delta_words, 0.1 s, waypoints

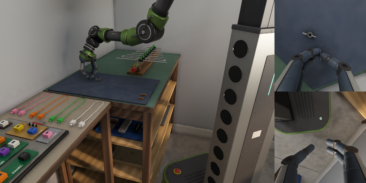R 599 705 1056, -4 99 11, -37 -12 92, 30, tips 0 -24 146, 12 23 147, -12 23 147. L -275 426 1128, 0 100 0, -81 0 -59, 0, tips 0 8 145, 12 -8 147, -12 -6 147. Base. Camera 1260, 0 42 91, 100 0 0

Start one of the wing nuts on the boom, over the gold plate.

R away 1 tipaway 0 close 1t500500501 L up 53 open 1t500493497i500505498m500505498 B500500500
